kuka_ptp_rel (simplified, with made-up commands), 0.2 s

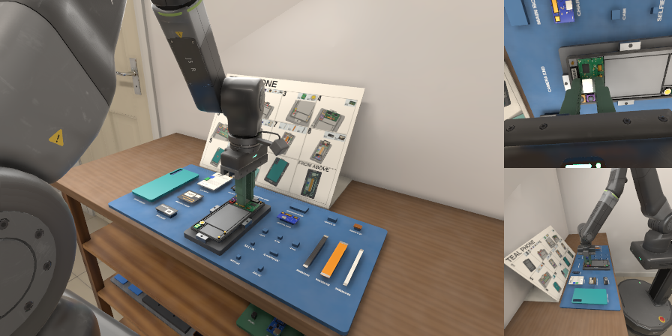R joints -14 49 94 0 37 111, 531 54 45, 0 0 -100, -99 11 0, 18. Torso joints 487. Camera 44 -223 384, 80 43 -43, 48 -88 1

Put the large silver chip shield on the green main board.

PTP_REL {A1 -0.04, A2 -0.55, A3 -0.01, A4 0.05, A5 0.53, A6 -0.02}
GRIP(0.0)
